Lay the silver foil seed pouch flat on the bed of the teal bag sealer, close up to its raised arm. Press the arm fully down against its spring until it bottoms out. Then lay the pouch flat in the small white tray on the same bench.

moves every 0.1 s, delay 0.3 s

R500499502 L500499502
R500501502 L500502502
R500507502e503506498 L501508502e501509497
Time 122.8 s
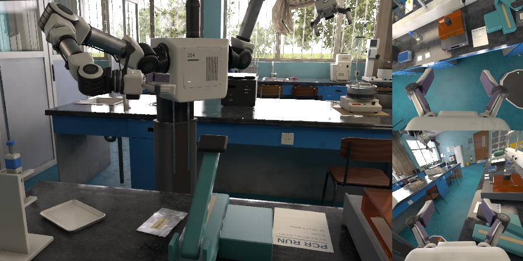C514 R481525486597507523521520404096e388481529 L616484553504573432413536533096e574422655

R500515502e503515499 L501516502e501518497
R500523502e503522498 L501523502e501524497
R500527501e505522496 L500527501e502524497
R500525502e504521497 L500526502e502523497
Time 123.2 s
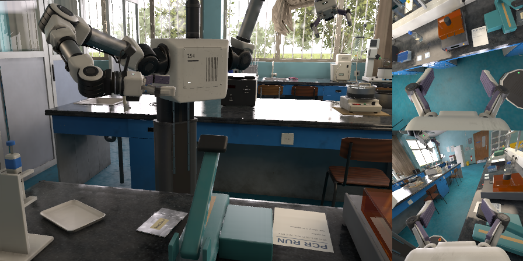C514 R481528486597507523521520404096e388481528 L616487553504573432413536533096e574423655

R500522502e503521498 L500524502e501523497
R500520502e502521499 L500521502e501523498
R500520502e503521499 L500521502e500523497
R500520502e503521499 L501521502e501523497
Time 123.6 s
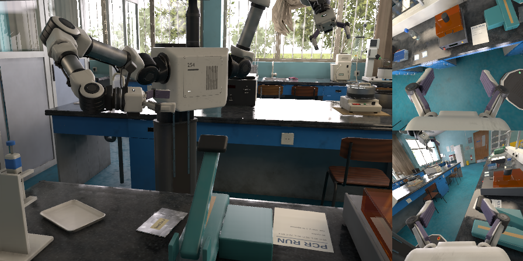C514 R481538486597507523521521404096e389491528 L616497553504573432413535533096e575432654

R500520502e502521499 L501520502e501523498
R500515502e500520501 L501516502e499522499
R500507502e501512501 L500508502e499515498
hold
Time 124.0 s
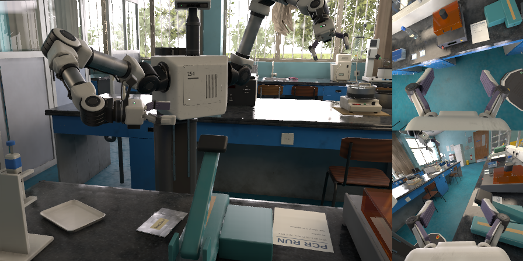C514 R481547486597507523521521404096e389500528 L616506553504573432413535533096e575441654

hold
hold
hold
hold
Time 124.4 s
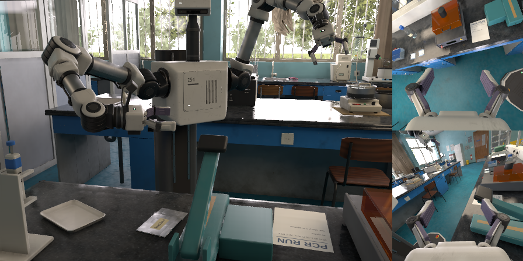C514 R481550486597507523521520404096e388506529 L616509553504573432413535533096e574447655

R502502499501503499500
R505505496504508498500
R508510491508515497500
R511515486511521497500
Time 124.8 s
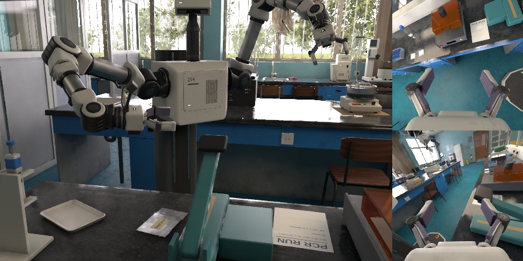C514 R481550486597507523521521404096e388506529 L616510553504573432413535533096e574447655

R511519482515525498500
R510521481517528500500
R507521481519528504500
R504522482520527507500
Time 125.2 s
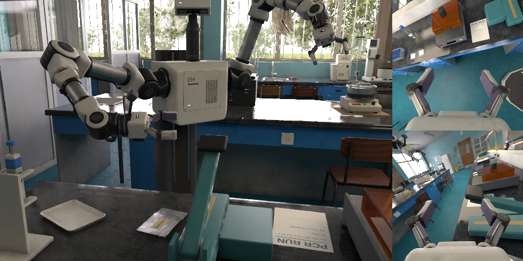C514 R485555481600501501501532405096e387509528 L616510553504573432413535533096e574447655

R499522483522524510500
R496524485524521513500
R491524485525518516500
R488525486525515518500
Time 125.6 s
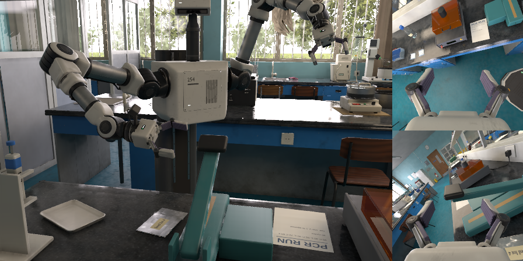C514 R487564473594511466466554423096e386511528 L616510553504573432413535533096e574447655

R485526486524514520500
R484526486522513521500
R487520489516511517500
R492513493511508513500
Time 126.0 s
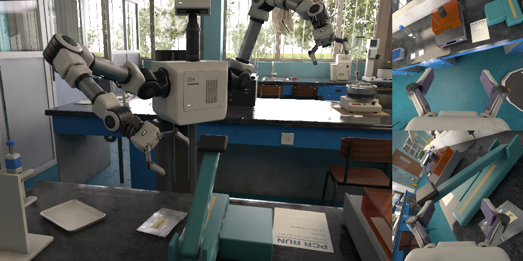C514 R484575466578544455438565455096e389504528 L616510553504573432413536533096e574447655

R494510496508506511500
R494509496507507510500
R494510496506508510500
R492515495508511515500
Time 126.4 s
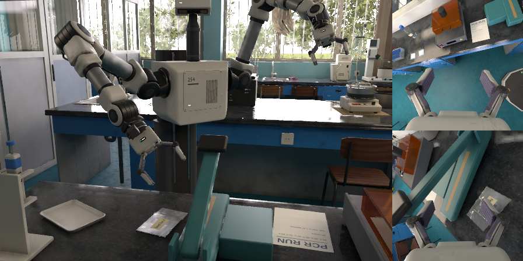C514 R479583462560568458421556478096e401495525 L617510553504573432413535533096e574447655

R488521493510515521500
R487524493511519524500
R488525493511521524500
R490523495511522523500
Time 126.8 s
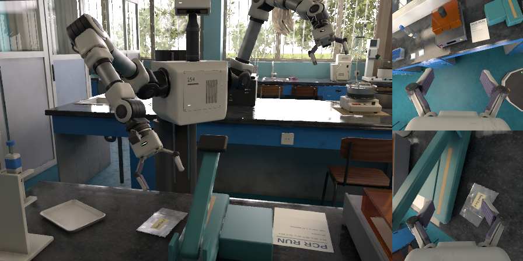C514 R476589459542582461410543494096e412490523 L616509553504573432413536533096e574447655

R492521497512522520500
R496521499509516514500
R498524499506509508500
R498521499502504503500
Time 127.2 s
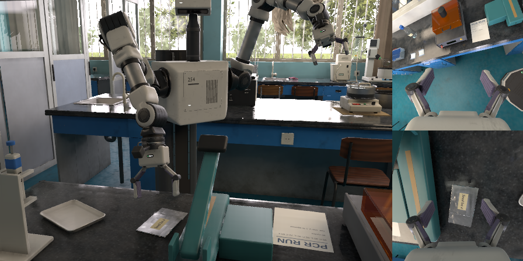C514 R471599456503595468404512526096e437488518 L617510553504573432413536533096e574447655

R499514499
R499507500
R499503501
hold
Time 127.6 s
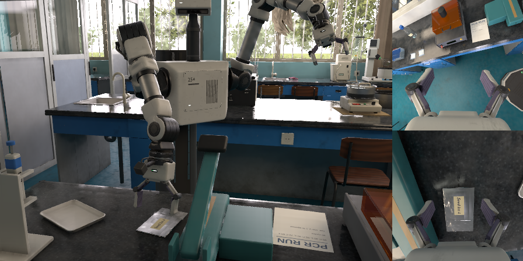C514 R470608455490597476408500538096e450494514 L617510553504573432413535533096e574447655

R500499501500500500500
hold
R500499502
R500499502
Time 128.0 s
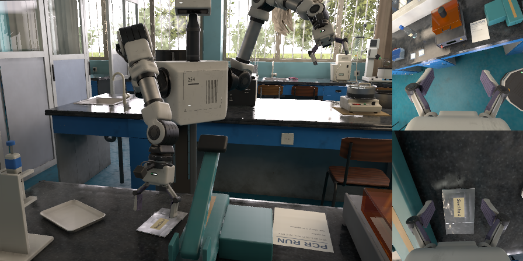C514 R470609455490597476407500538096e451496513 L617510553504573432413535533096e574447655

R500501501
R499506500
R499513500
R498518500
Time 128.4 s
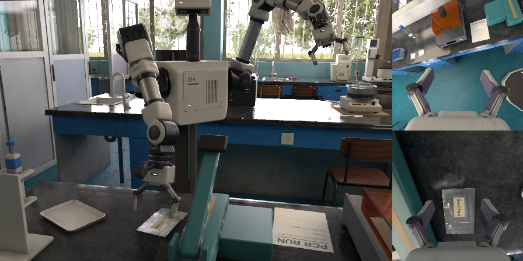C514 R470609455490597476408500538096e451496513 L617510553504573432413535533096e574447655

R498519500
R498516500
R499511500
R500508501
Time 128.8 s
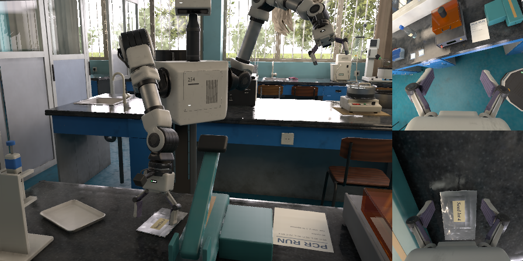C514 R470615455490597476408500538096e452500511 L617510553504573432413535533096e574447655

R500505501
hold
hold
R499499501500500500485
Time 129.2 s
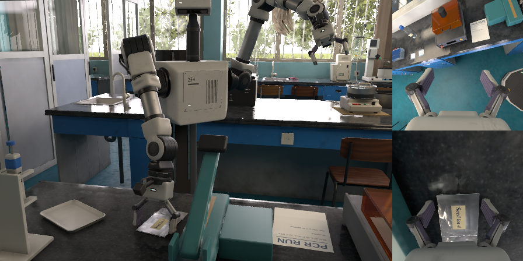C514 R470620454490597476408500538096e454504510 L616510553504573432413535533096e574447655

hold
hold
hold
R500499501
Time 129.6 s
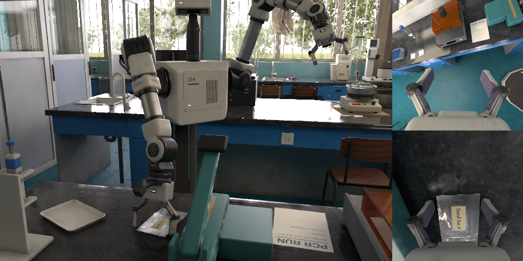C514 R469621454490597476408500538091e454505509 L617510553504573432413535533096e574447655

R500495502
R500489502500500500490
R500481503
R501476503
R501479503
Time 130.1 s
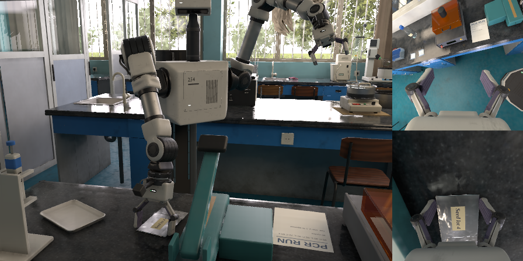C514 R469620454490597476407500538089e454504510 L617510553504573432413535533096e574447655

R500485502
R500492502
hold
hold
